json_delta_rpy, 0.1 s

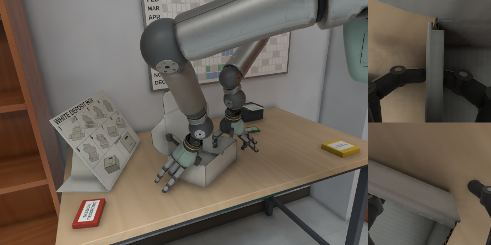R 506 -111 49, 22 -26 -94, -88 -48 -7, 94, tips 0 -59 145, 23 100 132, 0 53 147, -23 102 129. L 585 134 19, 49 -1 -87, 0 -100 1, 5, tips 0 12 127, 23 -78 145, 0 -10 129, -23 -88 140. Base. Camera 46 733 511, 59 -72 -35, -79 -62 -6

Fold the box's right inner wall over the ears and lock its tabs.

{"right": {"position": {"x": 2.3, "y": -0.9, "z": -0.8}, "rotation": {"roll": -0.1, "pitch": -0.7, "yaw": 1.9}, "grip": 0.37, "thumb": {"thumb_x": 0.0, "thumb_y": 10.5, "thumb_z": -0.7}, "index": {"index_x": 0.0, "index_y": -3.2, "index_z": 2.1}, "middle": {"middle_x": 0.0, "middle_y": -13.9, "middle_z": -2.8}}, "left": {"grip": 0.00}}
